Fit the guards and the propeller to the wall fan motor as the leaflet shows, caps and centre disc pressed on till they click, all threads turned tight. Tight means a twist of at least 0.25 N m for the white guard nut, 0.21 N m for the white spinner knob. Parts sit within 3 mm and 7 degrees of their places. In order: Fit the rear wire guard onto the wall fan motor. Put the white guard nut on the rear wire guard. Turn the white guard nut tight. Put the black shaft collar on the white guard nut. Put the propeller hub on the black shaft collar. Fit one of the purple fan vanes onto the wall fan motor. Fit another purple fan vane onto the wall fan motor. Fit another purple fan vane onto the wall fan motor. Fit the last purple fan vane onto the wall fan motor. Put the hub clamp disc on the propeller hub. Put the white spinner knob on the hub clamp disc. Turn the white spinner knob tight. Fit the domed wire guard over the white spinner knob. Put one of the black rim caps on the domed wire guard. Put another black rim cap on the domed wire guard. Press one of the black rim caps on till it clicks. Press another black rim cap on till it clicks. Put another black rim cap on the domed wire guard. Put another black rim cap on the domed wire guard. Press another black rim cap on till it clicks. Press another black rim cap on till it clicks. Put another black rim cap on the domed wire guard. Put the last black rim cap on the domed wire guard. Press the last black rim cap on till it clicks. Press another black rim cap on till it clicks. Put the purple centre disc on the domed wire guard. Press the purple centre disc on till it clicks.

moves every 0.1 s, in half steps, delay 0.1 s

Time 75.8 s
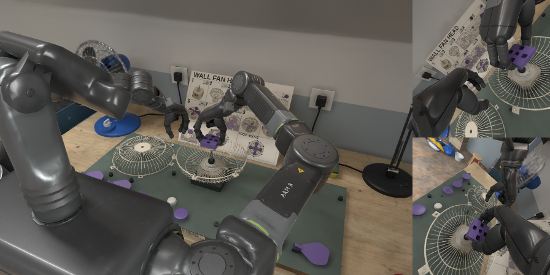C533 R500633450500600499408500539047t515515624i524578625m506578625r490543556l478542551e549596371 L471635465501600500431500427031t515476624i524430625m506430626r490460566l479461560e377578428

R502508496
hold
hold
R499500497
R502504496500502500500
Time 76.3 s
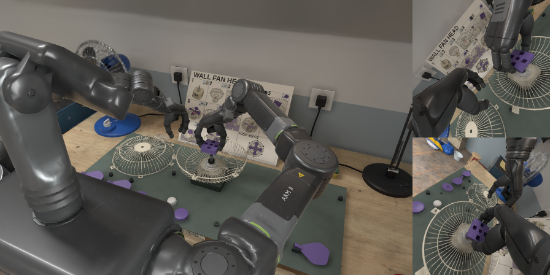C533 R500637450500600500408500540047t515515624i524578625m506578625r490543556l478542551e549598371 L471634465501600500431500427031t515476624i524430625m506430626r490460566l479461560e377578428

R502514496
R502524496e501508498
R499530497
R499528497
R499518497t499515498
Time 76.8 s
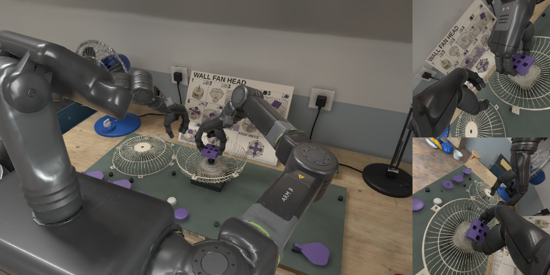C533 R500642450500600500409500541047t515515624i524578625m506578625r490543556l478542551e550600371 L471634465501600500431500427031t515476624i524430625m506430626r490460566l479461560e377577428

hold
hold
R499496497
hold
Lt500504501i499495501m500504497
